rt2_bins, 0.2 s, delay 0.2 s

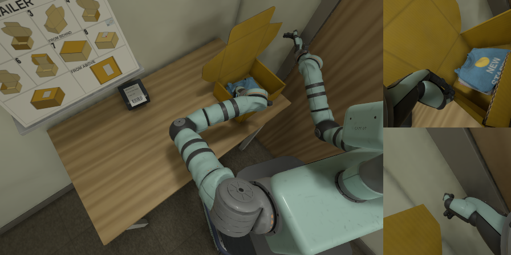R 694 -308 228, 81 56 -17, 56 -83 -1, 0, tips 43 72 63, 18 63 104, 4 67 105. L 479 -9 131, 7 2 -100, -100 4 -7, 0, tips 13 -38 101, 19 -43 105, 3 -39 104. Base. Camera 66 353 897, 40 -14 -91, -28 -96 3

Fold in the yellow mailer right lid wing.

0 132 129 128 129 127 126 255 128 128 128 128 129 129 128 128 128 128 128 128 128 128 128 255 128 128 128 128 128 128 128 128 128 128 128 128
